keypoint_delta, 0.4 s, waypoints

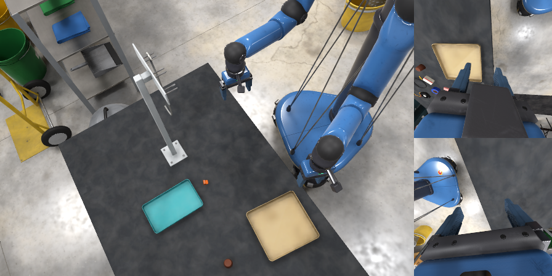R 2 1173 738, -1 100 -5, -93 -3 -37, 94. L 235 1154 358, -11 99 -11, 97 13 22, 54. Camera 2155, -9 90 42, 100 10 0

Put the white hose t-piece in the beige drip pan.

R500500500 L431462562461503515490483462
